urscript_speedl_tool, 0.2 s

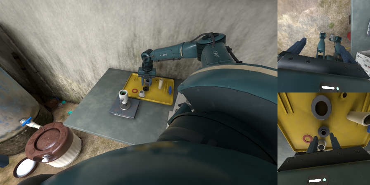R 53 495 562, 0 100 -1, 99 0 -12, 39. L -315 244 5, 0 100 0, 71 0 71, 110. Base. Head -45 46. Camera 1340, 0 72 69, 100 0 0

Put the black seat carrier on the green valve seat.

speedl(in_tool([0.002, 0.003, 0.012, 0.00, 0.00, 0.00]), a=5) # right
rq_move(165) # right
speedl(in_tool([0.000, 0.000, 0.000, 0.00, 0.00, 0.00]), a=5) # left
rq_move(0) # left
set_base([0.000, 0.000, 0.00])
set_head([0.00, 0.00])
